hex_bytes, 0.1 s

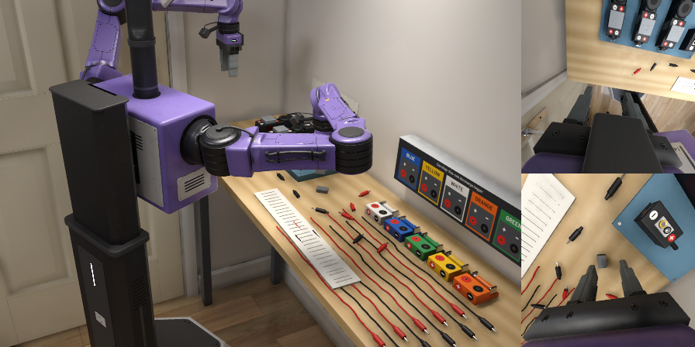R 188 746 1422, 0 100 1, 21 -1 98, 41. L -95 551 1711, 0 100 0, 44 0 -90, 55. Base. Camera 823, 1 48 88, 100 -1 0

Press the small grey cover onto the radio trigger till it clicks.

7F87F78527FF7FF8149098008008008008008006A7800800800
